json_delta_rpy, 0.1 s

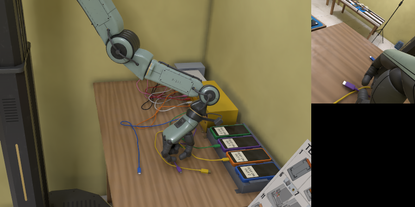R 446 -285 24, 3 -11 -99, -99 -15 -2, 1, tips 22 42 128, 24 71 130, 8 52 89, -13 48 80. Base. Camera 127 -1262 830, 20 85 -49, 98 -20 5

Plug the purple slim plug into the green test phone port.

{"arm": {"position": {"x": -1.0, "y": -1.4, "z": -6.2}, "rotation": {"roll": 0.0, "pitch": 0.0, "yaw": 0.3}}}
